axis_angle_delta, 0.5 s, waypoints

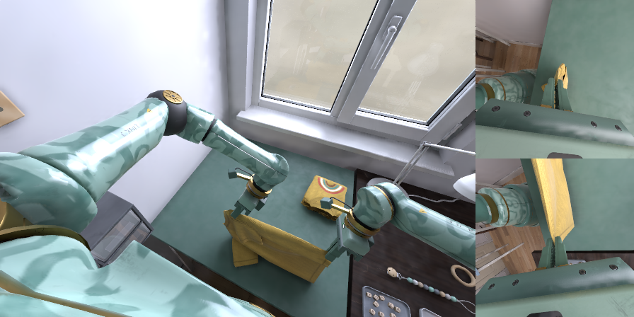R 352 -134 183, -35 14 -93, 93 -1 -36, 4. L 349 157 184, -35 36 -86, 93 2 -37, 4. Base. Camera 106 34 735, 61 29 -73, 43 -90 0

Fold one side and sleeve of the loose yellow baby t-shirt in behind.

right position: 2.1 0.0 -2.5; rotation: 0.00 -0.99 -0.13 0.2; gripper: 0.0
left position: 2.1 0.0 -2.5; rotation: -0.90 -0.43 0.01 0.4; gripper: 0.0
